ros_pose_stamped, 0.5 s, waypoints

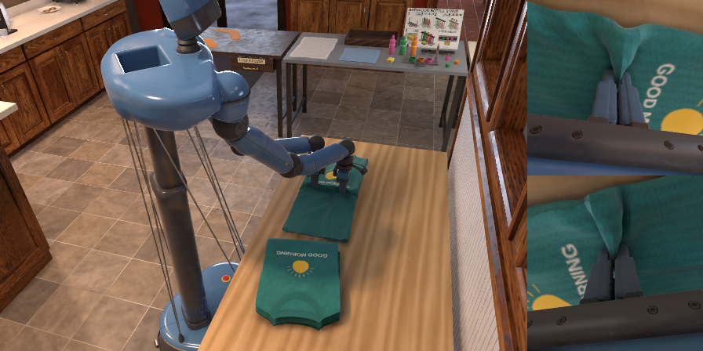R 618 -74 827, 0 0 -100, -68 -73 0, 8. L 523 13 827, 0 0 -100, 69 73 0, 6. Base. Camera -279 -1371 2034, 30 75 -58, 92 -40 -4
right_pose: {position: {x: 0.6179, y: -0.0744, z: 0.8269}, orientation: {x: -0.930, y: 0.368, z: -0.001, w: 0.000}}
right_gripper: {position: 0.0084}
left_pose: {position: {x: 0.5229, y: 0.0129, z: 0.8272}, orientation: {x: -0.369, y: -0.930, z: 0.000, w: 0.001}}
left_gripper: {position: 0.0062}
base: {forward: 0.0000, left: 0.0000, turn_left: 0.000}

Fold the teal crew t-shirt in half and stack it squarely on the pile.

right_pose: {position: {x: 0.6174, y: -0.0746, z: 0.8804}, orientation: {x: -0.930, y: 0.368, z: -0.002, w: 0.000}}
right_gripper: {position: 0.0078}
left_pose: {position: {x: 0.5224, y: 0.0133, z: 0.8799}, orientation: {x: -0.369, y: -0.929, z: 0.000, w: 0.001}}
left_gripper: {position: 0.0075}
base: {forward: 0.0000, left: 0.0001, turn_left: 0.000}
